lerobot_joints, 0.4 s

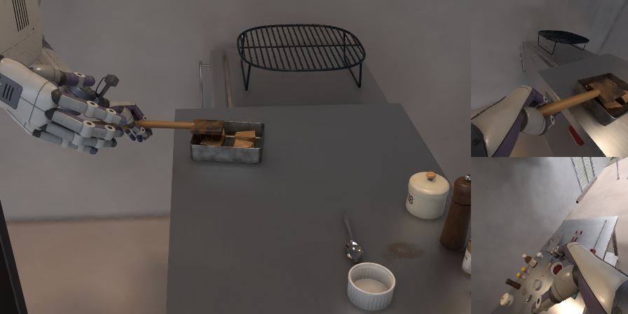R joints 49 104 -43 135 -127 34 -45, 500 -330 497, 61 68 -40, 71 -70 -12, 96, tips 15 -12 123, 21 106 124, 4 106 125, -13 107 122, -28 104 102. L joints -47 29 -19 125 -49 -73 160, 247 332 41, 67 0 -74, 7 -100 6, 0, tips 16 -45 122, 21 -51 124, 5 -43 123, -13 -47 122, -27 -49 108. Torso joints 922. Base. Camera 891 -1011 883, -24 81 -53, 96 28 0
{"right_j1.pos": 48.9, "right_j2.pos": 103.9, "right_j3.pos": -42.9, "right_j4.pos": 134.7, "right_j5.pos": -126.7, "right_j6.pos": 33.7, "right_j7.pos": -45.4, "right_grip.pos": 100, "right_thumb_x.pos": 14.9, "right_thumb_y.pos": -12.0, "right_thumb_z.pos": 123.1, "right_index_x.pos": 21.1, "right_index_y.pos": 105.6, "right_index_z.pos": 124.2, "right_middle_x.pos": 3.9, "right_middle_y.pos": 106.3, "right_middle_z.pos": 125.3, "right_ring_x.pos": -12.6, "right_ring_y.pos": 106.7, "right_ring_z.pos": 121.6, "right_little_x.pos": -28.1, "right_little_y.pos": 104.4, "right_little_z.pos": 102.2, "left_j1.pos": -47.2, "left_j2.pos": 29.1, "left_j3.pos": -19.1, "left_j4.pos": 124.7, "left_j5.pos": -49.2, "left_j6.pos": -73.5, "left_j7.pos": 159.9, "left_grip.pos": 0, "left_thumb_x.pos": 15.7, "left_thumb_y.pos": -44.6, "left_thumb_z.pos": 122.3, "left_index_x.pos": 21.5, "left_index_y.pos": -51.5, "left_index_z.pos": 124.4, "left_middle_x.pos": 4.8, "left_middle_y.pos": -42.7, "left_middle_z.pos": 122.6, "left_ring_x.pos": -12.7, "left_ring_y.pos": -46.9, "left_ring_z.pos": 121.6, "left_little_x.pos": -27.3, "left_little_y.pos": -49.3, "left_little_z.pos": 108.2, "t1.pos": 922.2, "forward.pos": 0.0, "left.pos": 0.0, "turn_left.pos": 0.0}

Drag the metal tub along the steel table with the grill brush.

{"right_j1.pos": 49.0, "right_j2.pos": 104.0, "right_j3.pos": -43.0, "right_j4.pos": 134.8, "right_j5.pos": -126.8, "right_j6.pos": 33.6, "right_j7.pos": -45.4, "right_grip.pos": 100, "right_thumb_x.pos": 14.9, "right_thumb_y.pos": -12.0, "right_thumb_z.pos": 123.1, "right_index_x.pos": 21.1, "right_index_y.pos": 105.6, "right_index_z.pos": 124.3, "right_middle_x.pos": 3.9, "right_middle_y.pos": 106.3, "right_middle_z.pos": 125.3, "right_ring_x.pos": -12.6, "right_ring_y.pos": 106.7, "right_ring_z.pos": 121.6, "right_little_x.pos": -28.2, "right_little_y.pos": 104.3, "right_little_z.pos": 102.2, "left_j1.pos": -47.7, "left_j2.pos": 28.9, "left_j3.pos": -19.2, "left_j4.pos": 124.6, "left_j5.pos": -50.1, "left_j6.pos": -73.2, "left_j7.pos": 160.7, "left_grip.pos": 0, "left_thumb_x.pos": 19.6, "left_thumb_y.pos": -64.6, "left_thumb_z.pos": 113.4, "left_index_x.pos": 18.7, "left_index_y.pos": -28.5, "left_index_z.pos": 111.4, "left_middle_x.pos": 5.3, "left_middle_y.pos": -39.7, "left_middle_z.pos": 120.0, "left_ring_x.pos": -13.2, "left_ring_y.pos": -47.3, "left_ring_z.pos": 121.4, "left_little_x.pos": -27.3, "left_little_y.pos": -49.4, "left_little_z.pos": 108.2, "t1.pos": 922.3, "forward.pos": 0.0, "left.pos": 0.0, "turn_left.pos": 0.0}
